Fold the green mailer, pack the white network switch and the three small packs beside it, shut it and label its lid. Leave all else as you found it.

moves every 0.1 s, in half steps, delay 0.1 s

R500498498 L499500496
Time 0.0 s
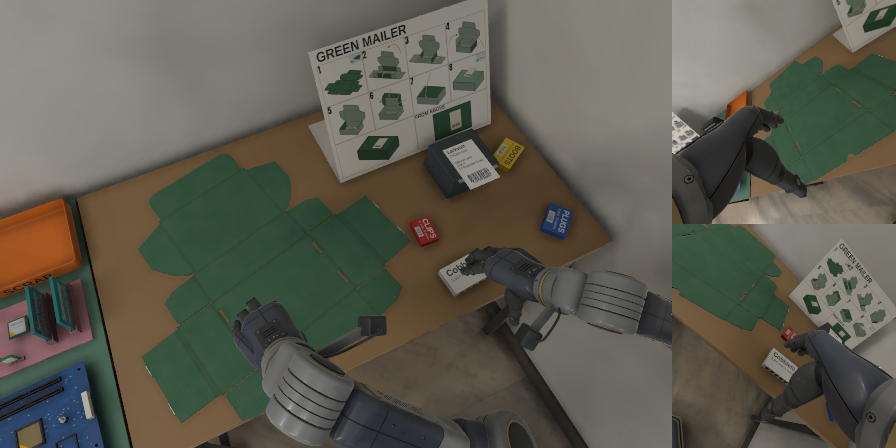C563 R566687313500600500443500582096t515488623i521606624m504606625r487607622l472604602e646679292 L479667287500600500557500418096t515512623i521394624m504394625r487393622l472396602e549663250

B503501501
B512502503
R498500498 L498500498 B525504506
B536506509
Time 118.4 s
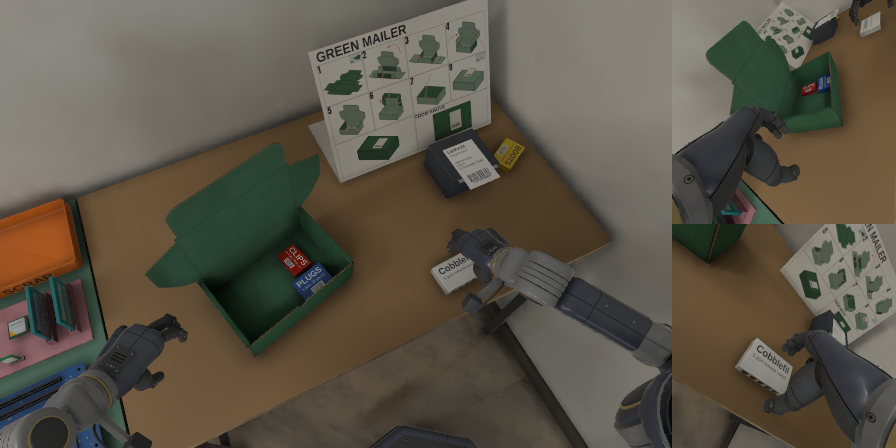C563 R565709335513599508452500588083t515498624i524596625m507595626r490540566l479539560e641680279 L429686287507598518464519409053t515487624i524419625m506419625r490460566l479461560e434656182

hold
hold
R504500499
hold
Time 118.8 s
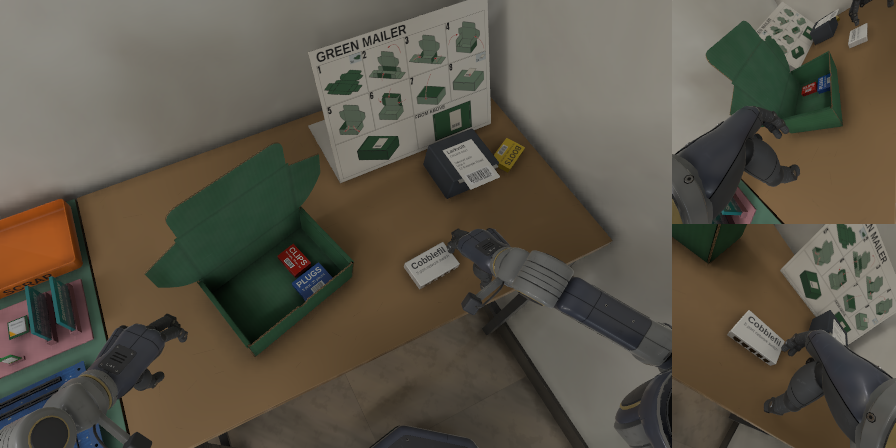C563 R565709335513599508452500587083t515498624i524596625m507595626r490540566l479539560e641680279 L429686287507598518464519409053t515487624i524419625m506419625r490460566l479461560e434656182

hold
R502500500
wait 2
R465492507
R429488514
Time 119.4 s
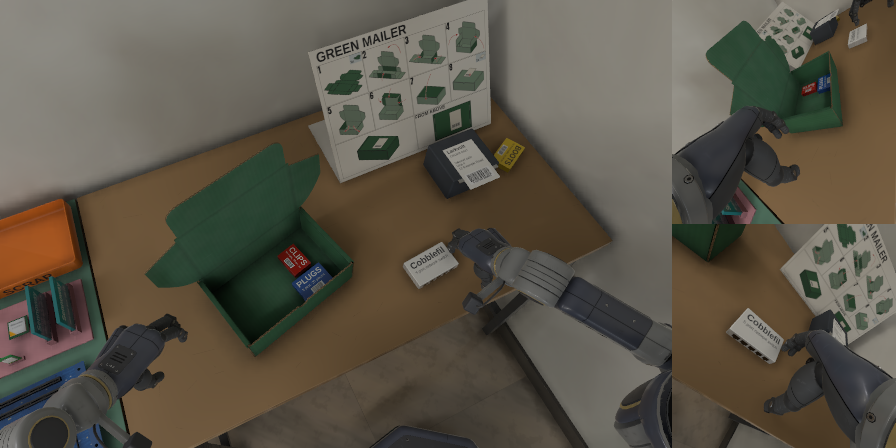C563 R565709335514599508452500588083t515498624i524596625m507595626r490540566l479539560e639681282 L429686287507598518464519409053t515487624i524419625m506419625r490460566l479461560e434656182

R414498518500498500500
R420508516e438502566
R451506510
hold
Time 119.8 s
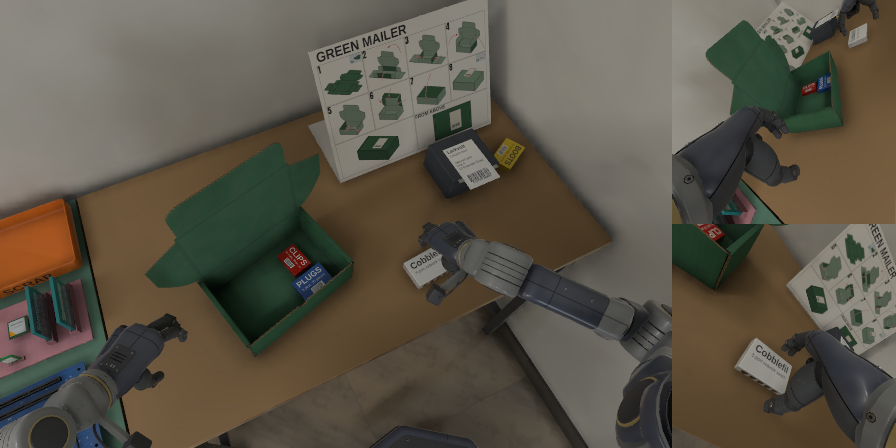C563 R548709339514599507451500587083t515498624i524596625m507595626r490540566l479539560e627682295 L429686287507598518464519409053t515487624i524419625m506419625r490460566l479461560e434656182

hold
R504500497
R502504498t500504500i500496500m500496500
R500520500i500495500m500495500
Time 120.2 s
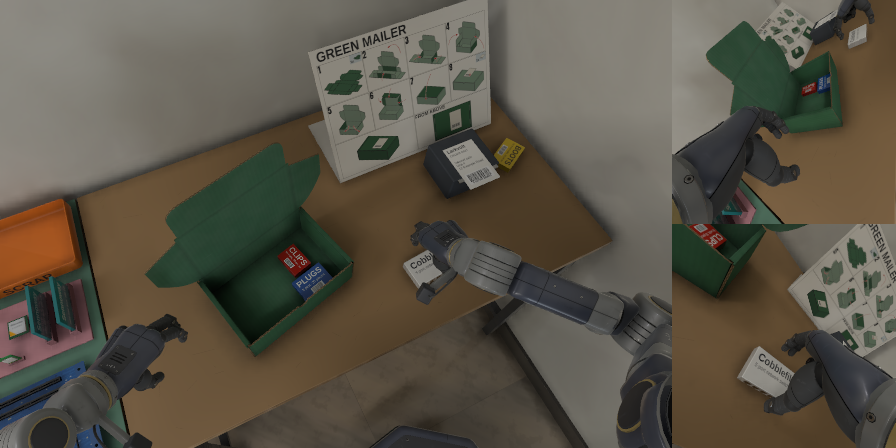C563 R547709339513599508451500587083t515498625i524596625m507595626r490540566l479539560e627682295 L429686286507598518464519409053t515487624i524419625m506419625r490460566l479461560e434656182

R502536500t500504500i500495500
R502534498t500504500i500495500m500495500
R502522498t500504500i500495500m500495500
R502510500t500504500i500495500m500495500
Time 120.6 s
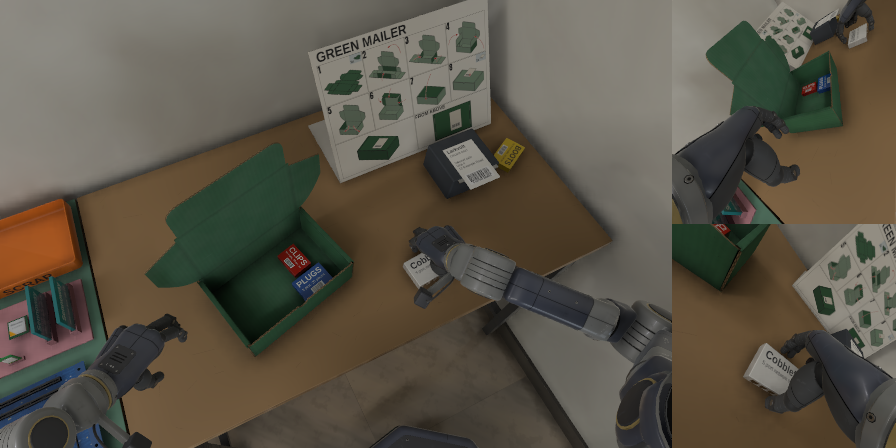C563 R547716339513599508451500587071t515503625i523589625m506589626r490540566l479539560e627684292 L429686287507598518464519409053t515487624i524419625m506419625r490460566l479461560e434656182

Rt500504500i500495500m500495500
Rt500504500i500495500m500495500
Rt500504500i500495500m500495500
Rt500504500i500495500m500495500
